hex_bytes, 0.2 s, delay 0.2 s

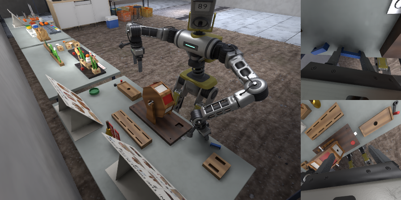R -86 468 913, 0 100 0, -33 0 94, 104. L 309 784 625, 37 91 17, -42 0 91, 55. Base. Camera 800, -1 63 78, 100 1 0

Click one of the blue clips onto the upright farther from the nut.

8008008008008008000E78077B37097FD7FD7F296D800800800
